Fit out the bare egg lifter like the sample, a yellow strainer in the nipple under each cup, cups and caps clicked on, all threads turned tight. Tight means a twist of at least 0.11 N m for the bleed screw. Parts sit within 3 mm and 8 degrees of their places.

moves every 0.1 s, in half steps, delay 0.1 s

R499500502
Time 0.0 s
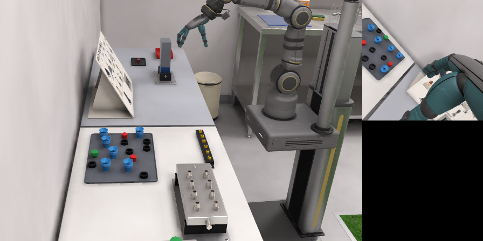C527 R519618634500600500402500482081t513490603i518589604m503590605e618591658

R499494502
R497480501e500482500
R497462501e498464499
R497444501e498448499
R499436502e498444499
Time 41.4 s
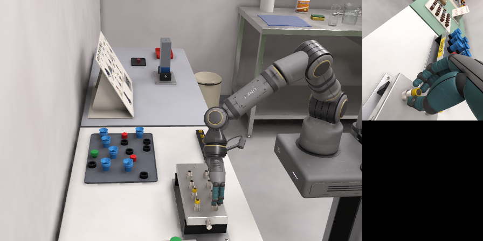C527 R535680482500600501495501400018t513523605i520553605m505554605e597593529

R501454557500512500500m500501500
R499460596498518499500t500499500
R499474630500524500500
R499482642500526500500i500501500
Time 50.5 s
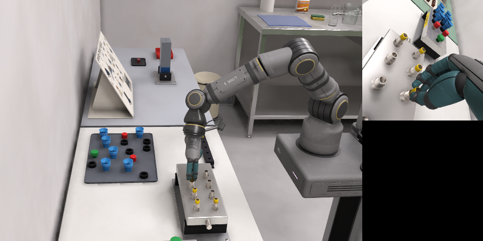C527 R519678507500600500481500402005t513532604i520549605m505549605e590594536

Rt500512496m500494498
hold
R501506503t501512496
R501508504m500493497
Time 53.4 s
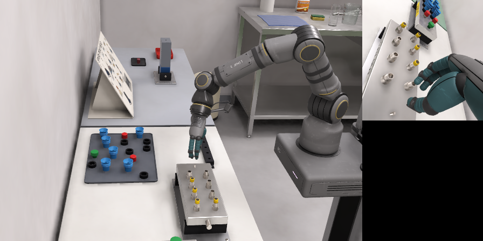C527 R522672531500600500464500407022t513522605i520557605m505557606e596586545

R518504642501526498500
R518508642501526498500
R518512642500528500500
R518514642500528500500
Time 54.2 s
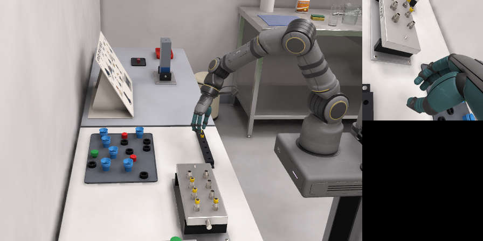C527 R528675577500600500437500422022t513522605i520557605m505557606e592586557

R516544633502528501500
R517556629502528501500
R517568619501526498500
R512570594500522500500
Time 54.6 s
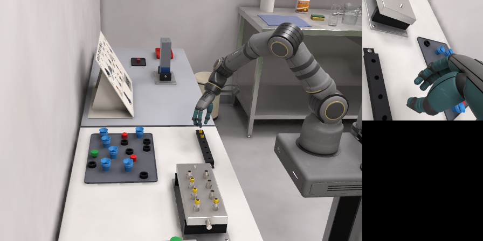C527 R531682599500600500426500432022t513522605i520557605m505557606e585592565

R508566566500516500500
R504544535
hold
R501506504502502501500
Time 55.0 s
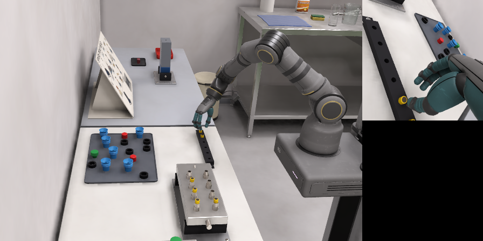C527 R533692612500600500420500440022t513522605i520557605m505557606e578599573

hold
hold
hold
hold
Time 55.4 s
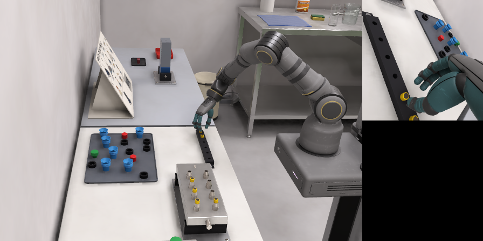C527 R533693612500600500419500441022t513522605i520557605m505557606e578600573

hold
R499500497
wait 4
R500512500
R501526503
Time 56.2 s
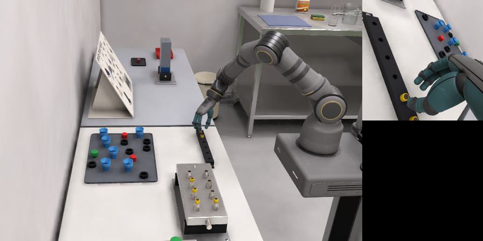C527 R533693612500600500419500441022t513522605i520557605m505557606e578600573

R501536503
R499536502t500503500i500498500m500496500
R500530500t500505500i500495500m500494500
R500520500t500505500e490516499
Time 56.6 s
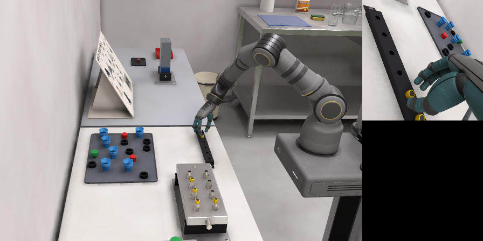C527 R533698612500600500419500441021t513523605i520556605m505556606e576602574

R500512500t500505500i500495500m500494500
Rt500505500i500495500m500494500
Rt500505500i500495500m500494500
Rt500502500i500495500m500498499
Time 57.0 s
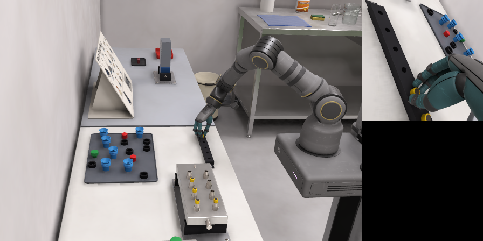C527 R533701612500600500419500441009t513528605i520550605m505549606e575604574

Rt500503499i500499500m500498499
Rt501509497i499497499m500496498
Rt501514495i498495498m499493497
Rt501515494i498494497m499492496
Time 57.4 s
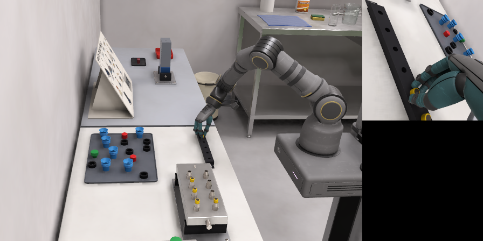C527 R533701612500600500419500441006t513529605i520548606m506548606e575604574

R500494500i499493497
R500484500t501514495i499492497
R501468498t501513496
R500452494500498500500
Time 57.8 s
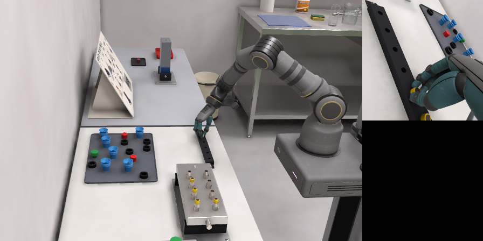C527 R533700612500600500419500441004t513531604i520549605m505547605e575604574

R500434475500492500500
R500418448500484500500
R500414416498480499500
R501420393498476499500
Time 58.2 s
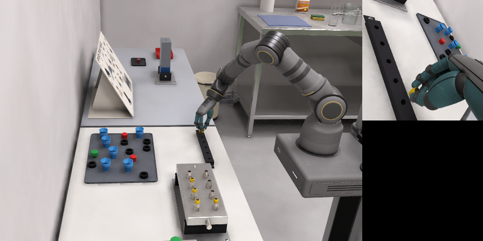C527 R533691609500600501421500438004t513531604i521548605m505547605e579598570

R501434379498476499500
R501446372500474500500
R501456366500474500500
R499464363501476498500
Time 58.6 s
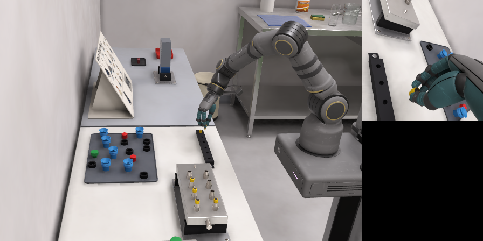C527 R533679590500600500430500428004t513531605i521548605m505547605e590588561

R499470363499476497500
R500474361498476499500
R500478361498474499500
R501482360498474499500
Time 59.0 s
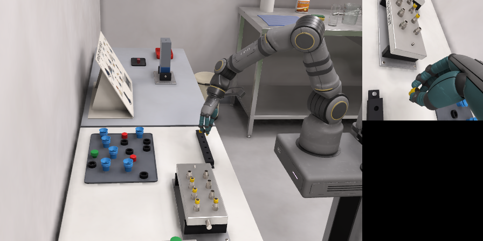C527 R533673568500600501441501419004t513531605i521548605m505547605e600582556

R501486360500476500500
R501488360500476500500
R501492360500476500500
R501494360498476499500
